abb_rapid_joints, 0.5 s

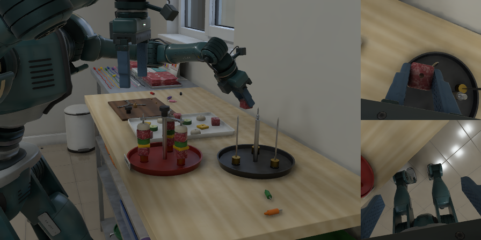R joints 116 29 -85 110 -62 98 -95, 346 -69 333, 0 0 -100, 0 -100 0, 110. L joints 70 53 -66 99 -138 93 79, 570 364 180, 46 40 -79, 65 -76 -1, 30. Torso joints 386. Base. Camera 603 -874 499, -18 94 -30, 98 19 0
T_ROB_R: MoveAbsJ [116.5,28.9,-84.5,110.3,-61.6,98.4,-95.3], vmax, fine, tool0;
T_ROB_R: g_MoveTo 110.0;
T_ROB_L: MoveAbsJ [70.4,53.1,-66.5,98.6,-137.9,93.3,78.8], vmax, fine, tool0;
T_ROB_L: g_MoveTo 30.3;
Set_torso [385.8];
Set_base [0.0,0.0,0.0];

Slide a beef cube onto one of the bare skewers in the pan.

T_ROB_R: MoveAbsJ [116.5,28.9,-84.5,110.2,-61.5,98.5,-95.4], vmax, fine, tool0;
T_ROB_L: MoveAbsJ [81.9,30.8,-76.9,79.6,-137.2,100.6,91.2], vmax, fine, tool0;
T_ROB_L: g_MoveTo 27.7;
Set_base [-0.1,0.1,0.0];
